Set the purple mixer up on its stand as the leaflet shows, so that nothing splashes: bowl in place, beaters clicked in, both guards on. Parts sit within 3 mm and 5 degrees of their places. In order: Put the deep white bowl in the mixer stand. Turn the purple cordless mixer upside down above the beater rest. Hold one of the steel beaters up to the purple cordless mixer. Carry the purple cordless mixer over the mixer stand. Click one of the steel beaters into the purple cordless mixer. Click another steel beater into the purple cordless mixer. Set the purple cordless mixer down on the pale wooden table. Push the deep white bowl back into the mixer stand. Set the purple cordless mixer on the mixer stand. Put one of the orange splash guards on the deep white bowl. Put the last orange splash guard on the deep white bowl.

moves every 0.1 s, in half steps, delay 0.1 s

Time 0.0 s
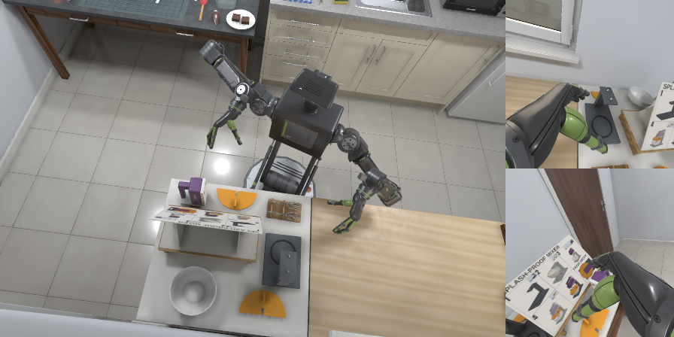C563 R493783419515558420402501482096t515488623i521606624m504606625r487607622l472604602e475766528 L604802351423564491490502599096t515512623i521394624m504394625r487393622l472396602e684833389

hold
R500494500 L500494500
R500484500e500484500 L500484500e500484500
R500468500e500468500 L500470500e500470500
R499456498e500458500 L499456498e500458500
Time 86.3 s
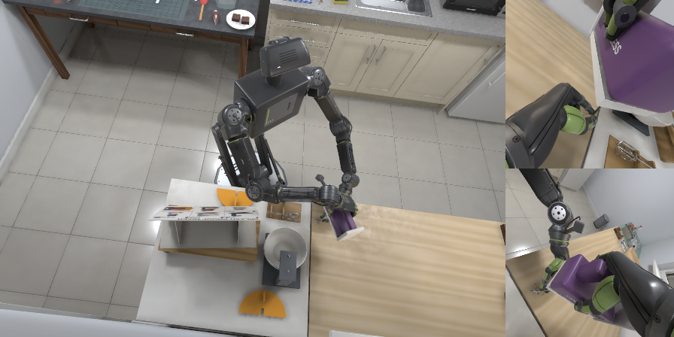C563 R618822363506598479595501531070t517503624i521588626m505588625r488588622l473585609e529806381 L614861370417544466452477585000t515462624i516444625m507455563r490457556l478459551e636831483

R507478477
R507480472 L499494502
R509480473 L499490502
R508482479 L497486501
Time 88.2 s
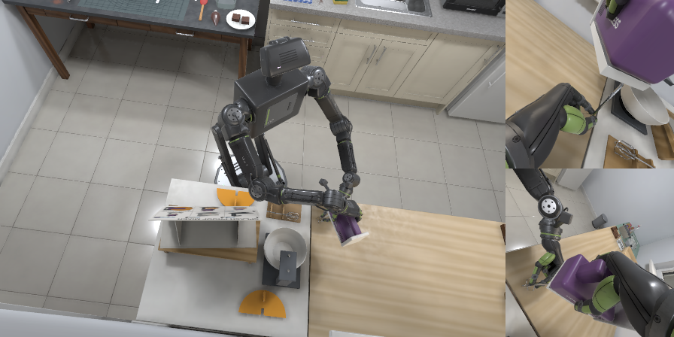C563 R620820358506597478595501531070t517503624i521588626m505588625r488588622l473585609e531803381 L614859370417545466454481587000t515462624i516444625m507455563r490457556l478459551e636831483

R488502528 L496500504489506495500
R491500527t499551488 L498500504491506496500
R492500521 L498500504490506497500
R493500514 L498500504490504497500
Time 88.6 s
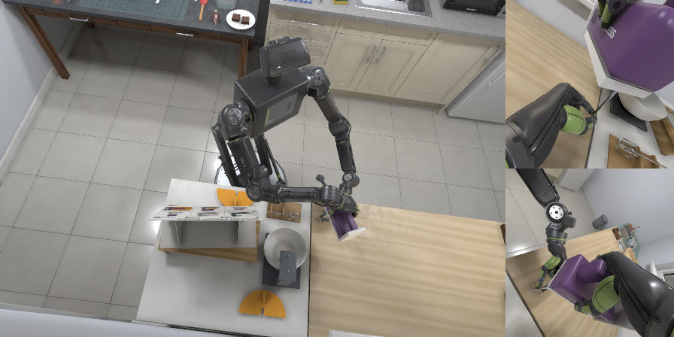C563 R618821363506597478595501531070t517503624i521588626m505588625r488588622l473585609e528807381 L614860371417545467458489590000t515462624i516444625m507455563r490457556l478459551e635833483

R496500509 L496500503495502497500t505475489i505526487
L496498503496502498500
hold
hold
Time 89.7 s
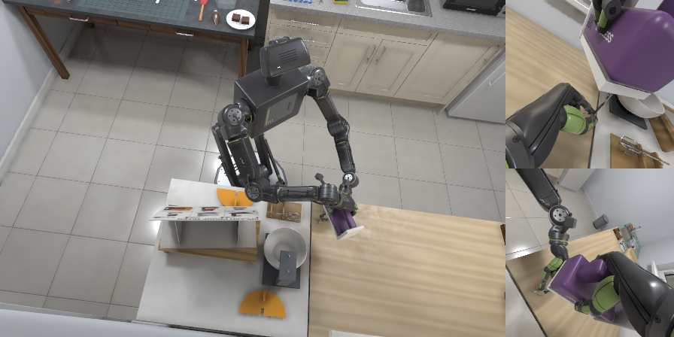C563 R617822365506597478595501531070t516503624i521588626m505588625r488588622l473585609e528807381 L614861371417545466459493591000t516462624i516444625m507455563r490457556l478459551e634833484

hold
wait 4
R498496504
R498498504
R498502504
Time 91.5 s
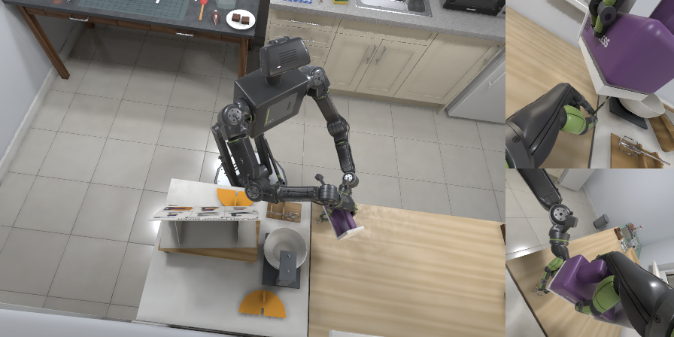C563 R618824365506598479595502532070t515503624i521587626m505588625r488588622l473585609e528808382 L614861371417545466459493591000t515462624i516445625m507455563r490457556l478459551e634833483

R497508501
R497510501
hold
R496510500
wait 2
Lt503475489i505526486
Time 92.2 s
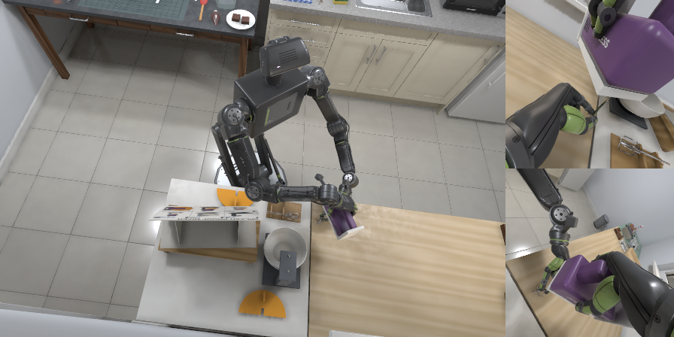C563 R618824365506598479595502532070t515503624i522587626m505588625r488588622l472584609e528808382 L614861371417545466459493591000t515462624i517445625m507455563r490457556l478459551e634833483

Rt502551488l499498500
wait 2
R497508501t503551488l500501500
R497504501
R497496501 L499498502
R497488501498500499500
R499482497
R502476492
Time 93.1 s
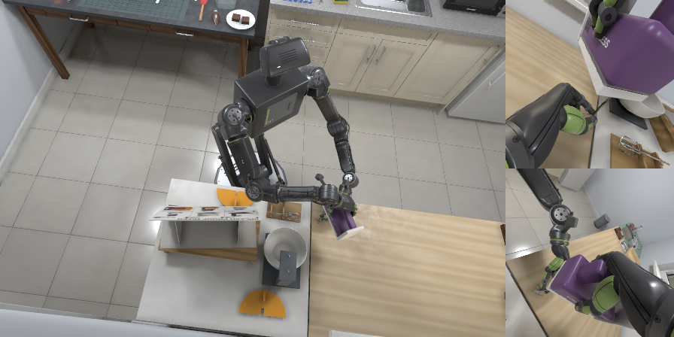C563 R618823365505598479595502532070t516503624i521588626m505588625r488588622l472585609e529807382 L614861371417545466459493591000t514462624i517446625m507455563r490457556l478459551e634833483

R504476484 Lt506475489
R507478477498498499500l501499500 L498496504
R509482473 L498492504
R509482473 L497490501
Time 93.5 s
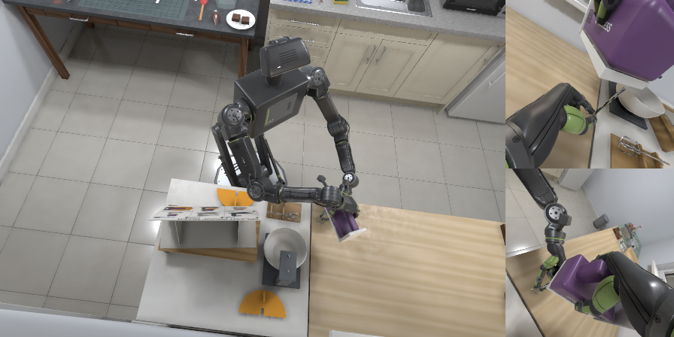C563 R619820360505598479595502532070t516503624i521588626m505588625r488588622l472585609e531803381 L614861371417545466459493591000t514462624i517446624m507455563r490457556l478459551e634833484

R505484480 L497488501
R502486487 L496488503
R500490496
hold
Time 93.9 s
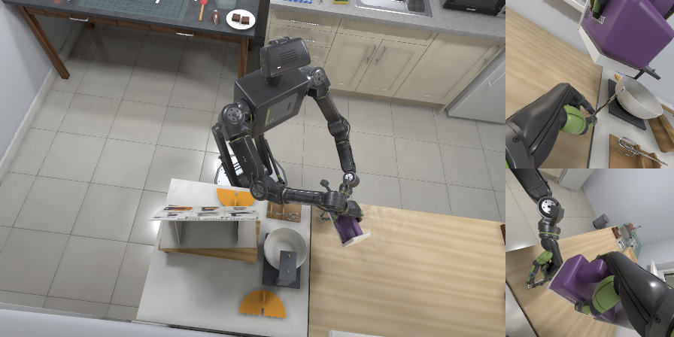C563 R621819356505598479595502532070t516503624i521588626m505588625r488588622l472585609e533800380 L614859371417545466459493591000t514462624i517446624m507455563r490457556l478459551e634833484

hold
hold
hold
R496496504498502499500 L500498500
R494498508 L500502500503498499500t506474488i504525487
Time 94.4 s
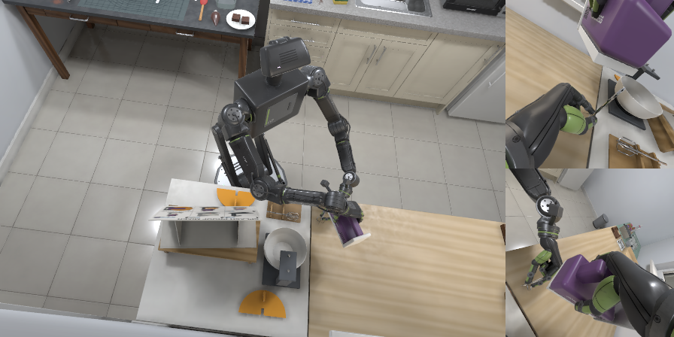C563 R621819356505598478595502532070t516503624i521588626m505588625r488588622l472585609e533800381 L614859371417545466459493591000t514462624i517446624m507455563r490457556l478459551e634833484

R490500515499500497500 L499504502504498500500
R489500521 L497504501505498503500
R487500525 L497504501505498503500
R488500528496500498500 L497502501504498502500
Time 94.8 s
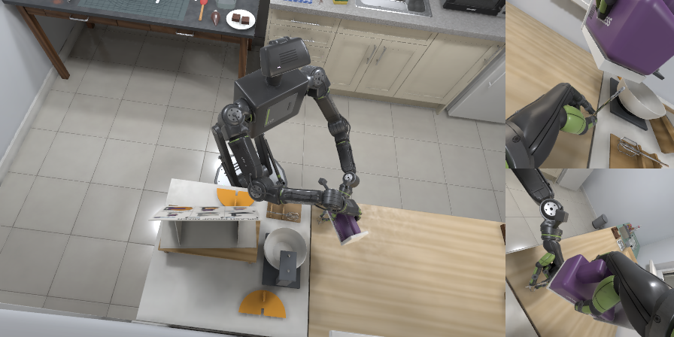C563 R619820359506597479595501532070t516503624i521588626m505588625r488588622l472585609e530804381 L614861371417545467458489590000t515462624i517446625m507455563r490457556l478459551e634833483

R488502528
R490500524 Lt507474488
R493500519 L496498503
R496500513
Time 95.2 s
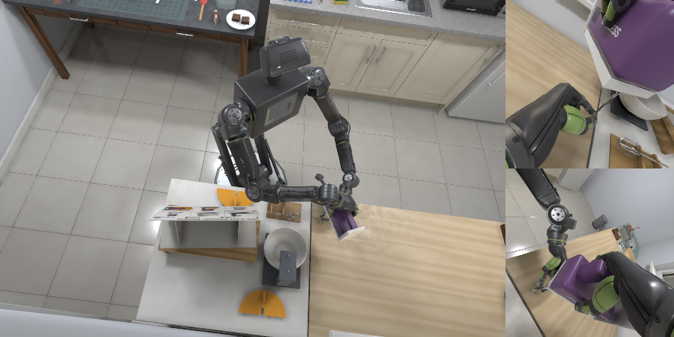C563 R618821364507597478595501532070t516503624i521588626m505588625r488588622l472585609e528807381 L614861371417545467458488590000t515462624i517446625m507455563r490457556l478459551e634833483

R496498509
R497498505
hold
hold
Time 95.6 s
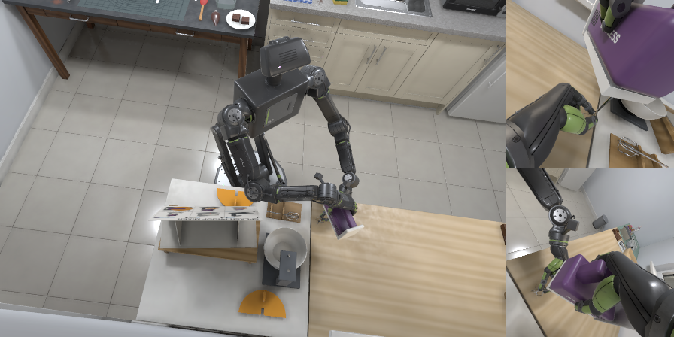C563 R617822365507597478595501532070t516503624i521588626m505588625r488588622l472585609e528808381 L614861371417545467458488590000t516462624i517446625m507455563r490457556l478459551e634833483

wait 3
R497494501
R497496501
R496500503
R496504503
R498504504
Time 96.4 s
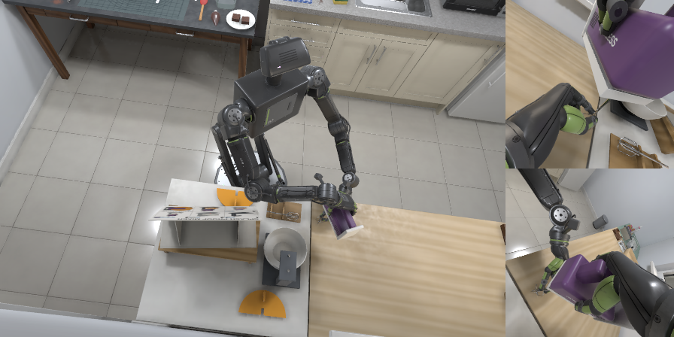C563 R617823365507597478595501532070t516503624i521588626m505588625r488588622l472585609e527808382 L614861371417545467458488590000t516462624i517446625m507455563r490457556l478459551e634833483

R499502502
R499502502
R497502501
hold
R497502501
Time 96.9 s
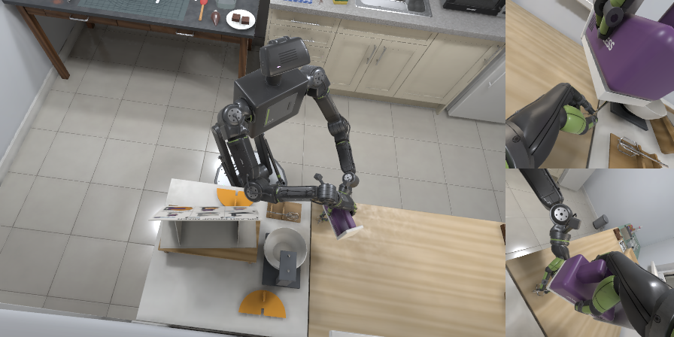C563 R617824365506597478595501532070t516503624i522588626m505588625r488588622l472585609e528808382 L614861371417545467458488590000t516462624i517446625m507455563r490457556l478459551e634833483

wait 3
R497504501
R497506501
R497508501
R497510501
Lt504482493i502518492
Lt504490497i501510496
Li498510496
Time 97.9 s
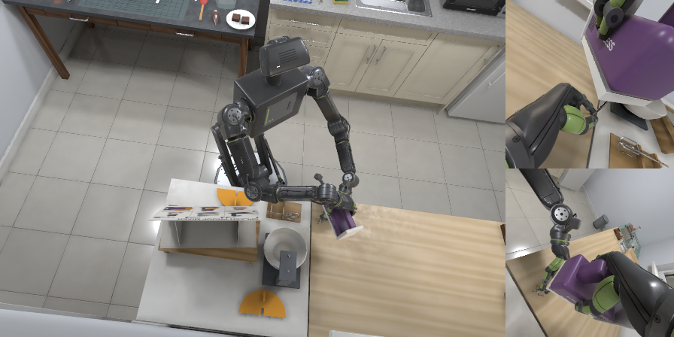C563 R617824365506597478595501532070t516503624i522587626m505588625r488588622l472585609e528808382 L614861371417545467458488590000t517462624i524447625m507455563r490457556l478459551e634833483

Lt503486495i495514493
Lt503484494
Lt503482493i502516493
Lt504479491i503518491
Lt504476490i503520490
Lt503481492i503516492
R496510500 Lt501494498i501506498
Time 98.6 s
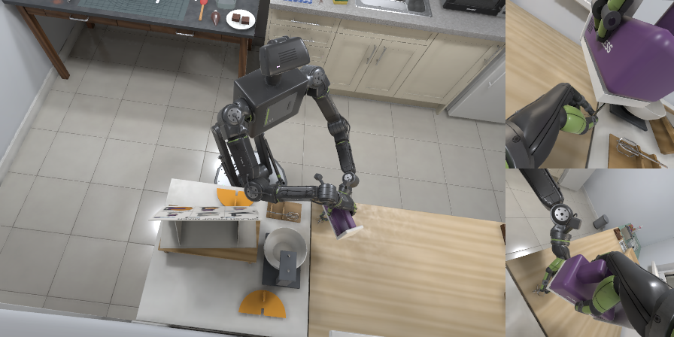C563 R617824365506597478595501532070t516503624i522587626m505588625r488588622l472585609e528808382 L614860371417545466458489590000t517461624i517447624m507455563r490457556l478459551e634833483

Lt499502500i498499500
Lt499504500i497497500
Lt500504500i499496500
Lt500503500i499497500
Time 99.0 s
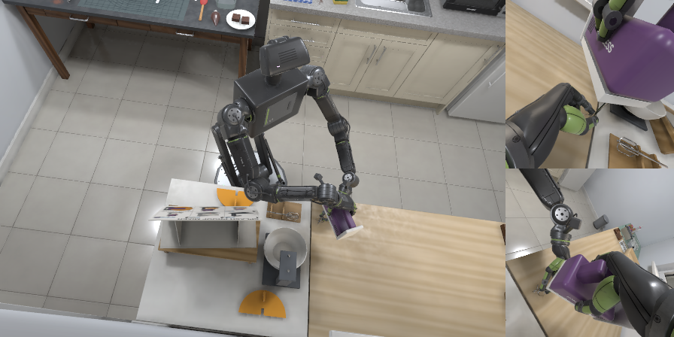C563 R617824365506597478595501532070t516503624i522587626m505588625r488588622l472585609e528808382 L614861371417545466458488590000t517464624i517444624m507455563r490457556l478459551e634833483

hold
hold
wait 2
L499500502
L499502502i500500499
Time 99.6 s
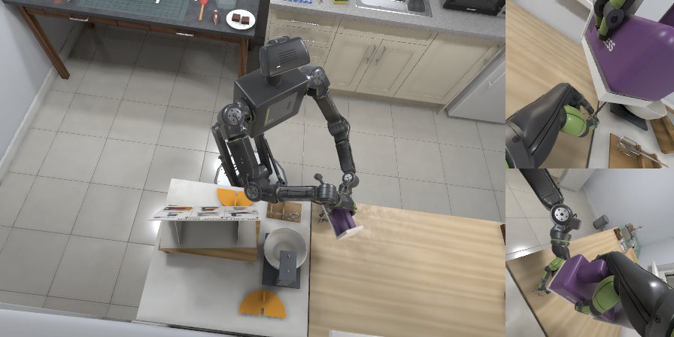C563 R617824365506597478595501532070t516503624i522587626m505588625r488588622l472585609e528808382 L614861371417545467458488590003t517467624i516442625m507455563r490457556l478459551e634833483

Ri499471496r500494499l502500500
L498500499
hold
Rr500493499l500498501
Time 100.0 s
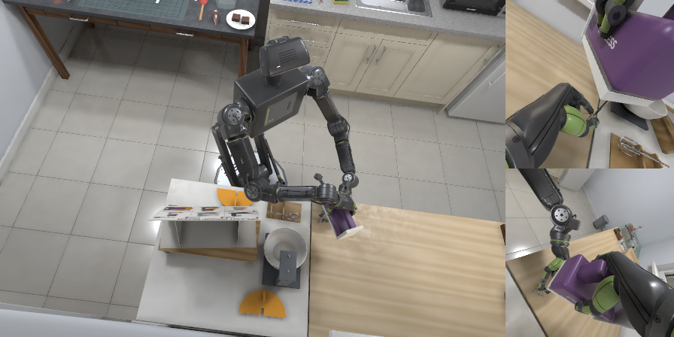C563 R617824365506597478595501532070t516503624i522587626m505588625r488588621l473585609e528808382 L614862371417545467458488590004t517467624i516442624m507455563r490457556l478459551e634833483

L499498502
Lt498496500i499494501m499502512r500503510l501502509
Li499494502
Lt498495500
Lt500491497i501508498m500499502r500500502l500500501
Lt501482492i503519493m500500497r500500497l500500497
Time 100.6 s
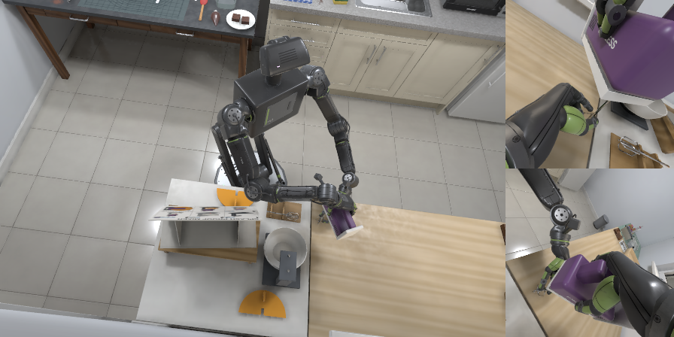C563 R617824365506597478595501532070t516503624i522587626m505588625r488588621l473584609e528808382 L614862371417545467458488590003t516465625i515436626m506457574r490460566l479461560e634833483

Lt502474488i504526489l501500497
Li504520491m500500497
Lt502476489i502519491m500500497r500500497l501499498
Lt502475488i496516492m500500497l501500498
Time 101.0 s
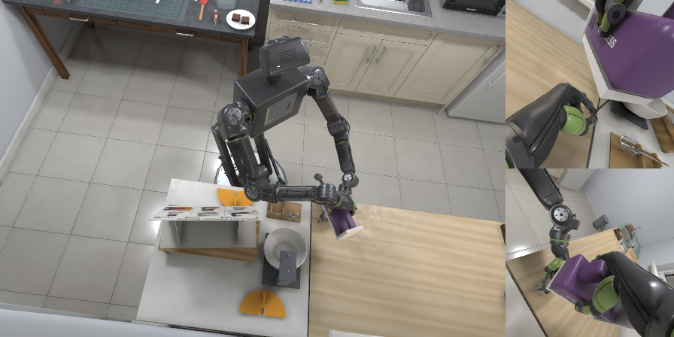C563 R617824365506597478595501532070t516503624i522587626m505588625r488588621l473584609e528808382 L613862371417545467458488590000t516462623i525446623m506457571r490460563l479461557e634833483

Lt503476489m500500497r500500497l500500498
Lm500500497r500499497l500500498
hold
Lt504476489i495517491m500500497r500499497l500499498
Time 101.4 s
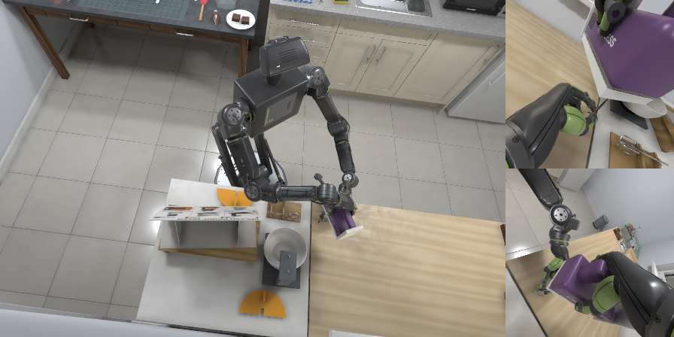C563 R617824365506597478595501532070t516503624i522587626m505588625r488588621l473584609e528808382 L613862372417545467458488590000t517461623i525446623m506457567r490460559l479460554e634833483

Rt503552488r500492500
R497506501
R497502501 Lt506477490i503516493m500499498r500499499l500499498
R497496501
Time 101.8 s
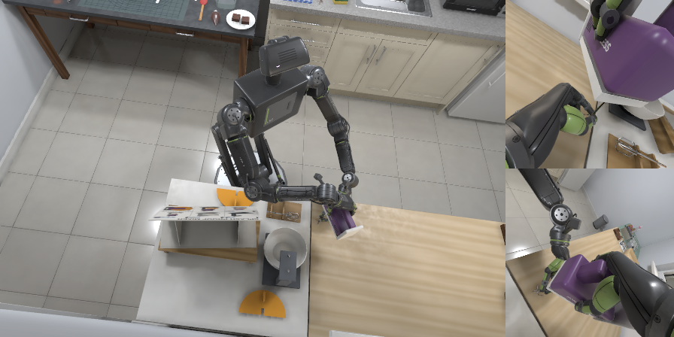C563 R617824365507597478595501532070t516503624i522588626m505588625r488588621l473584609e528808382 L613860371417544467458489590000t516460623i517446623m506457564r490459557l478459552e634833483

R497488501
R499482497 Lt502478489i499517491m500499500r500498499
R502476492 Lt501480490i497519490
R505476485
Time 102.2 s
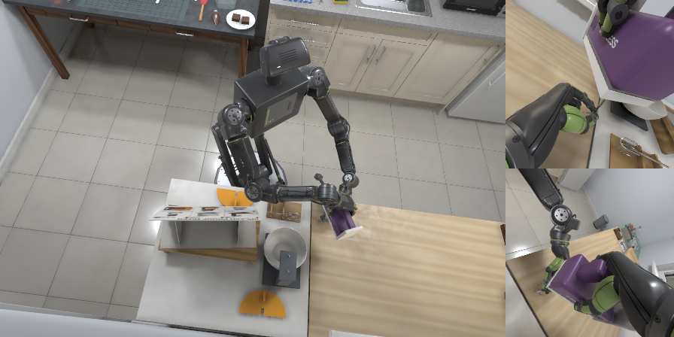C563 R617822364506597478595501532070t517503624i522588626m505588625r488588622l473584610e528807381 L614861370417544466458489590000t520456622i517447622m506455563r490457556l478458551e634833483

R507478477 L496500503t497483492i503515493
R509480473 L496490503t496483492
R506484479 L496490503t492505504i498495503m500501511r500503510l501503509
R500488491 Lt493505504i499496503
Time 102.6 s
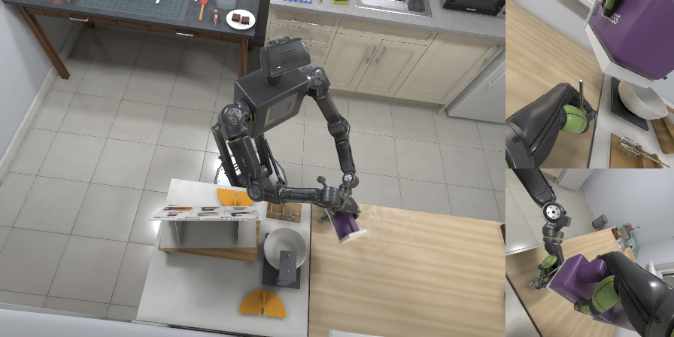C563 R619819359507597478595501532070t517503624i522588626m505588625r488588622l473584610e531803381 L614861371417544467458488590000t522453621i517447623m506455563r490457556l478459551e634833483

Lt494503503i500499502
Li500503501m500500503
Rt500552488i499470496 Li500505500r500500501
Lt500498499i501506499
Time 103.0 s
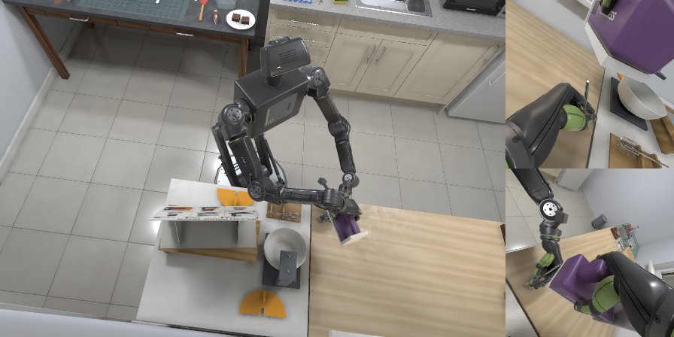C563 R619819358507597478595501532070t517503624i522588626m505588625r488588622l473584610e531803380 L614861371417545467458488590000t515458625i516444626m506456574r490460566l479462560e634833483

Lt501486495i503514495m500500498r500500499l500499499
L495496502t502477490i504521490m500500497r500500497l501500497
L493496501t501486495i502512495m500500497l501499497
L488496501t500496499i499503499m500500497r500500497
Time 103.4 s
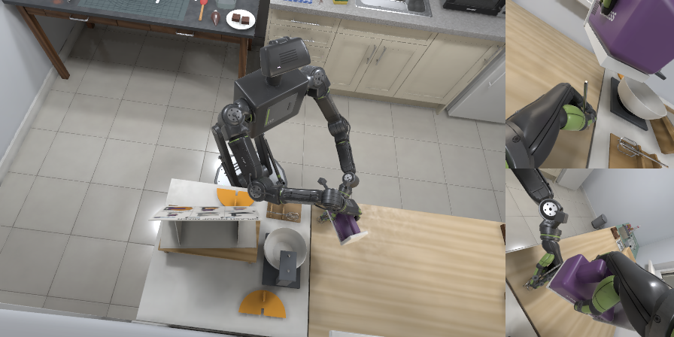C563 R619819358507597478595501532070t517503624i522588626m505588625r488588622l473584610e531803380 L613861371417545467458488590000t515456624i517448626m506456572r490460564l479461558e634833483

L483496498t501497499i500502499m500500497r500500497l501500497
L481494497m500500497r500500497l500500498
Rt499552488 L481492497t501497498m500500497r500499498l500499498
L483492498m500500499
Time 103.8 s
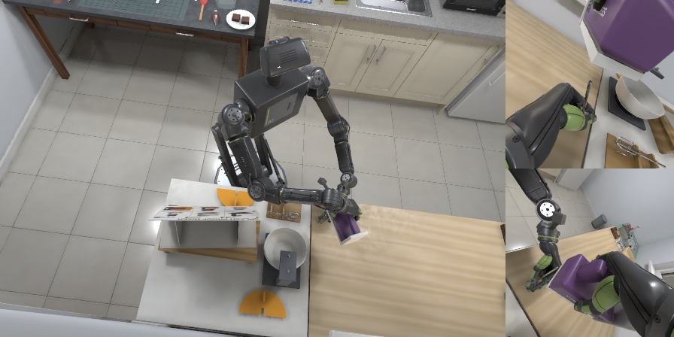C563 R619819358507597478595501532070t517503624i522588626m505588625r488588622l473584610e531803380 L610860370417545467458488590000t515457624i517446626m506456568r490460560l479461555e634833483

L483490498l500499500
L485490499
L485488499
L488490501
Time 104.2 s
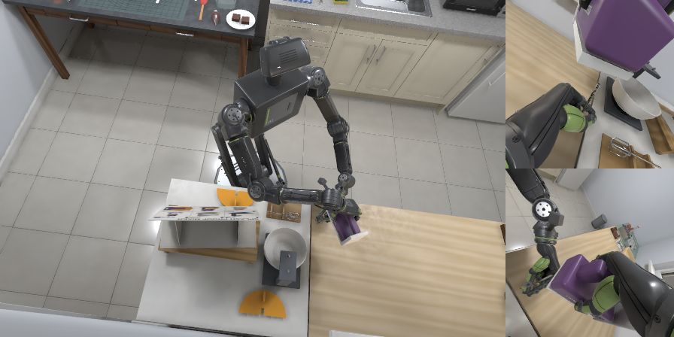C563 R619819358507597478595501532070t517503624i522588626m505588625r488588622l473584610e531803380 L607859369417545467458488590000t515458624i517446626m506456568r490459560l479459554e633833482

L493494501
L496496500
hold
hold
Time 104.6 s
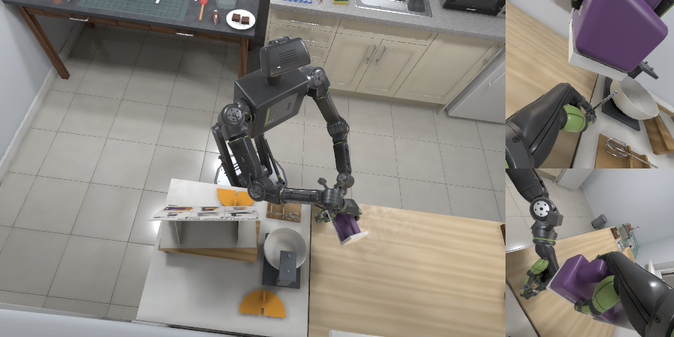C563 R619819358507597478595501532070t517503624i522588626m505588625r488588622l473584610e531803380 L606858369417545467458488590000t515458624i517446626m506456568r490459560l479459554e633833482

hold
hold
hold
hold
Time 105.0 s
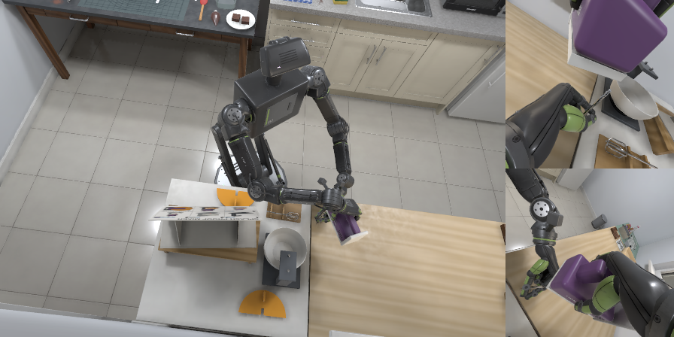C563 R619819358507597478595501532070t517503624i522588626m505588625r488588622l473584610e531803380 L606858369417545467458488590000t515458624i517446626m506456568r490459560l479459554e633833482

hold
Rt498552488r501493499l499500500
hold
hold
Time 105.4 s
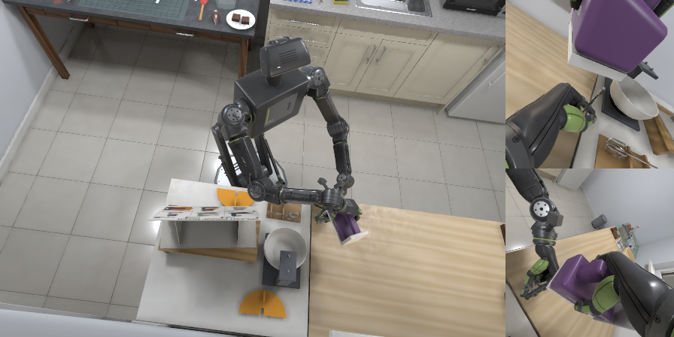C563 R619819358507597478595501532070t516503624i522588626m505588625r488588621l473584609e531803380 L606858369417545467458488590000t515458624i517446626m506456568r490459560l479459554e633833482

hold
hold
Li500503499
hold
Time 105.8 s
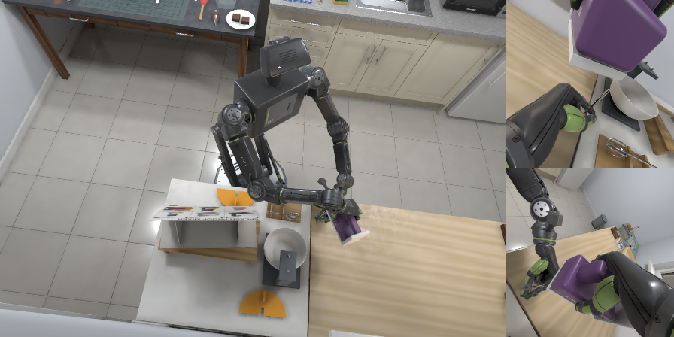C563 R619819358507597478595501532070t515503624i522588626m505588625r488589621l472585609e531803380 L606858369417545467458488590000t515458624i517446626m506456568r490459560l479459554e633833482

Li501502499
Rt501551488l500499500
Lt500497499
hold
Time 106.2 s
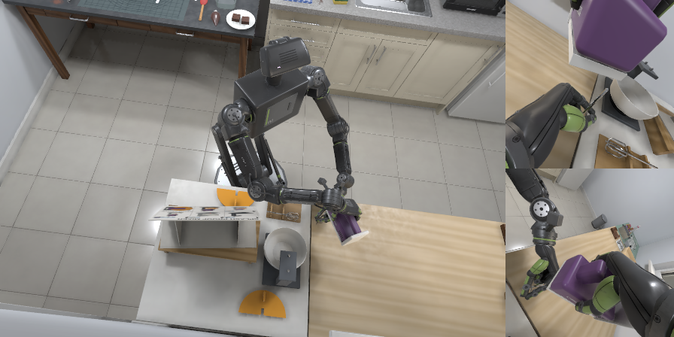C563 R619819358507597478595501532070t515503624i522588626m505588625r488589621l473585609e531803380 L606858369417545467458488590000t515457624i517446625m506456568r490459560l479459554e633833482

hold
Lt500500499i500501500m500500501r500500501l500501501
R496494504 L498496504t500508501i499494501m500500504r500500502l501501502
R495494506 L500496504t500516501i498488501m500500506r499500504l500501504
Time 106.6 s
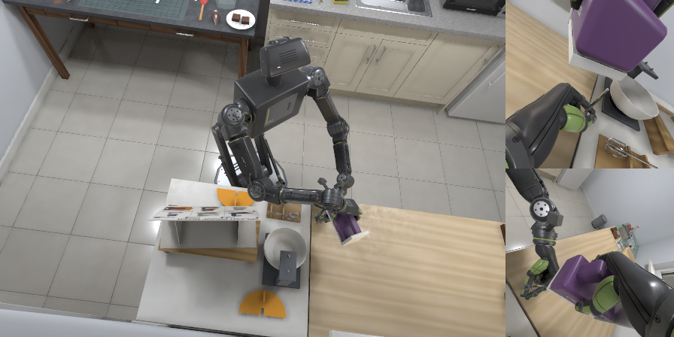C563 R619819358507597478595501532070t515503624i522588626m505588625r488589621l473585609e530803380 L606858369417545467458488590000t515458623i517445626m506456568r490459561l479460555e633833482

R494496508 L503498504t500515501i498487500l500501504
R493498510t502552488m500484496r500492500l500498500 L503498504t500510500i499492500r500500502
R492498512 Lm500500501r500500502
R491498513 L503498504497502501500t500501500i499499500
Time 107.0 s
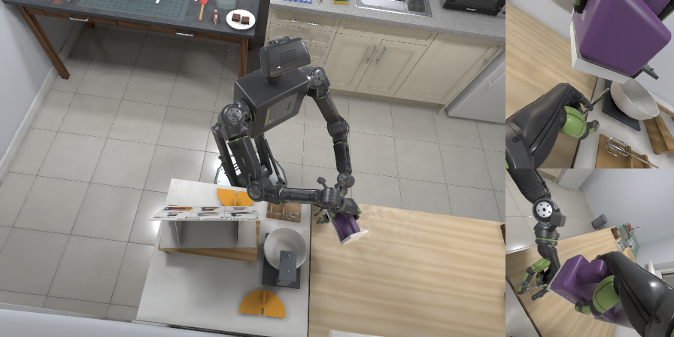C563 R618820359507597478595501532070t515503624i522588626m505588625r488588621l473584609e529804381 L607858369417545467458488590014t515473624i516433626m506456574r490459564l478461559e634833483

R491496513l500501500 L506500505494506504500r500501501
R492498512 L509502504491508504500r500501501
R492498512 L510502503491508504500t500499500
R493498514m500484497l500499500 L511502505491508504500
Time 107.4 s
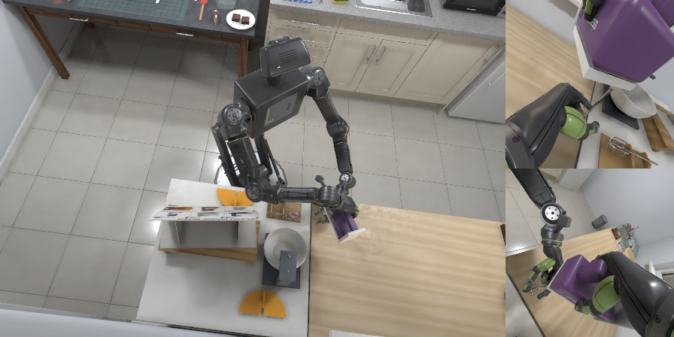C563 R617820362507597478595501532070t516503624i522588626m505588625r488588622l473585609e528806381 L609859370415541468462491592014t515474624i515433626m506456574r490460566l478461559e632834482

R492496516 L511500505488508505500
R493498514 L509502504488510505500
R494500513 L509502504491510504500
R495500511 L507504504494506504500
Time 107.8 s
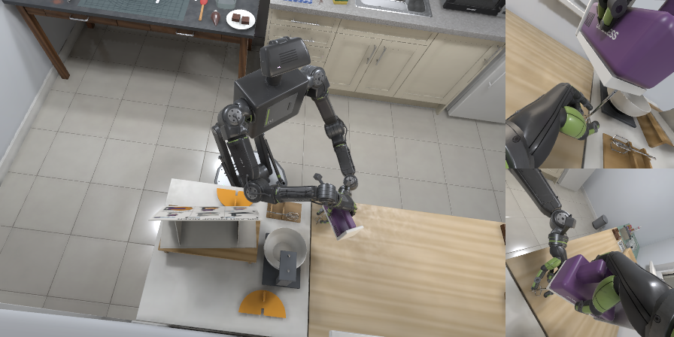C563 R616821364507597478595501532070t516503624i522588626m505588625r488588622l473585609e527808381 L611860371411535471468497595014t515473624i515432626m506456574r490460566l478461559e629835479

R496500507 L504506502495502502500
R497498505 L499508502497502501500
R498498504 L498506504
hold
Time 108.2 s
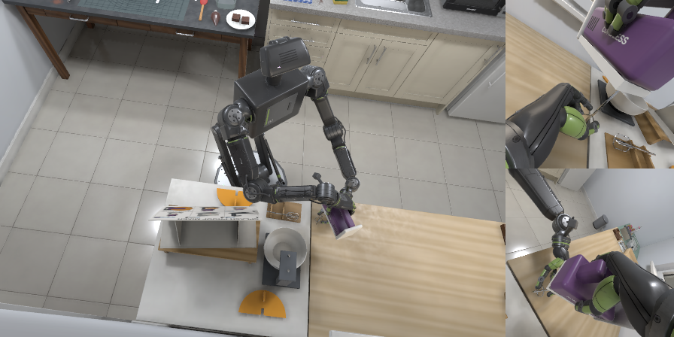C563 R616822365507597478595501532070t516503624i522588626m505588625r488588622l473585609e526809381 L612861371410533472470500595014t515473624i515432626m506456574r490460566l478461559e628835478

L499500502
hold
hold
hold
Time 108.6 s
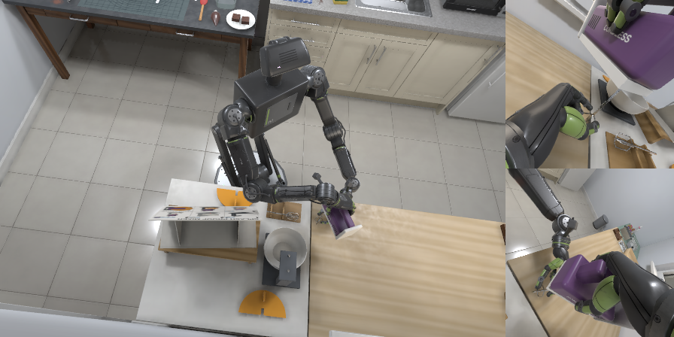C563 R616823365507597478595501532070t516503624i522588626m505588625r488588622l473585609e526809381 L612862371410533472470500595014t515473624i515432626m506456574r490460566l478461559e628835478

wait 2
R497494501
R497496501
R497500501
R497502501
R496502503
R496500503
